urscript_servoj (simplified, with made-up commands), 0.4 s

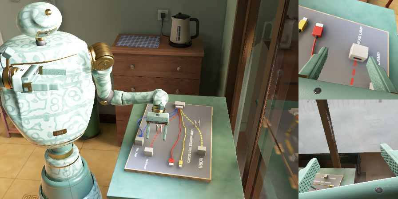R joints 76 33 -38 123 -119 58 -5, 429 4 613, 35 93 -7, 93 -35 10, 110. L joints -22 3 61 112 -142 113 -117, 219 435 99, 65 -41 -64, -53 -85 1, 70. Torso joints 394. Base. Camera 1304 -92 1043, -78 35 -52, 42 91 0
right: servoj([1.3208, 0.5689, -0.6653, 2.1460, -2.0808, 1.0134, -0.0829])
right: rq_move(0)
left: servoj([-0.3881, 0.0462, 1.0620, 1.9555, -2.4863, 1.9779, -2.0345])
left: rq_move(93)
set_torso([0.394])
set_base([0.000, 0.000, 0.0000])

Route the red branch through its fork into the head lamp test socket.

right: servoj([1.3190, 0.5692, -0.6654, 2.1477, -2.0815, 1.0125, -0.0825])
left: servoj([-0.2438, 0.1944, 0.9086, 1.8169, -2.4900, 1.7925, -1.8162])
left: rq_move(75)
set_base([0.000, 0.000, -0.0006])
